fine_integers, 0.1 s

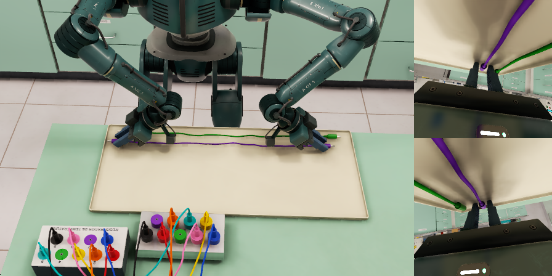R 375 -176 19, 1 -74 -67, 100 2 0, 20. L 364 408 19, -2 75 -66, -100 -2 0, 20. Base. Camera 1361 128 1114, -68 -3 -74, -5 100 0
37463,-17570,1942,17066,17380,-7635,1956,36382,40779,1941,-17423,17054,7815,1956,0,0,0

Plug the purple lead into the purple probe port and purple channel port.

37458,-17563,1744,17067,17381,-7636,0,36284,40768,1741,-17423,17054,7816,0,-1,8,1
